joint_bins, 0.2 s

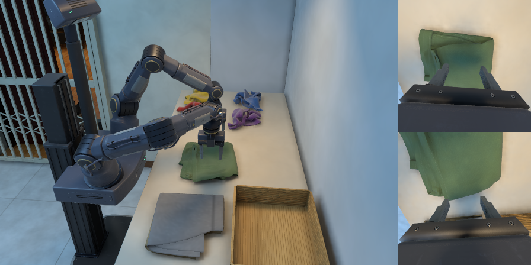R joints 4 61 53 82 -62 80 -28, 502 -5 126, 0 0 -100, 100 -1 0, 70. L joints -43 50 -60 93 25 57 71, 500 196 128, 0 1 -100, 100 0 0, 70. Torso joints 484. Base. Camera 595 -1192 973, -10 85 -52, 99 11 -1

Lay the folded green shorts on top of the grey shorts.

119 144 123 100 127 135 109 171 145 139 134 110 132 138 129 172 128 128 128 128
